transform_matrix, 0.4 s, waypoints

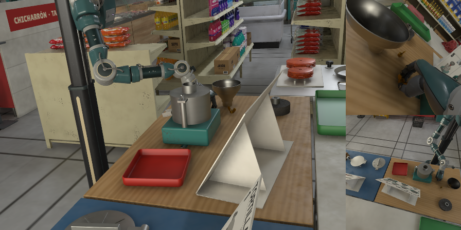R 562 -210 18, 0 1 -100, 97 -24 -1, 8, tips 15 36 123, 24 60 125, 6 59 124, -10 42 56, -22 42 51. Base. Camera 690 -1708 588, -17 92 -36, 98 15 -9
matrix: 0.244 0.970 -0.005 0.562 0.970 -0.244 0.006 -0.210 0.005 -0.006 -1.000 0.018; gripper: 0.008; thumb: 0.015 0.036 0.123; index: 0.024 0.060 0.125; middle: 0.006 0.059 0.124; ring: -0.010 0.042 0.056; little: -0.022 0.042 0.051
base: 0.000 0.000 0.000

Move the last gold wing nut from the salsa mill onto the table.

matrix: 0.244 0.970 -0.004 0.561 0.970 -0.244 0.006 -0.209 0.005 -0.006 -1.000 0.011; gripper: 0.000; thumb: 0.016 0.052 0.118; index: 0.022 0.052 0.122; middle: 0.006 0.052 0.121; ring: -0.010 0.043 0.056; little: -0.021 0.041 0.052
base: 0.000 0.000 0.001
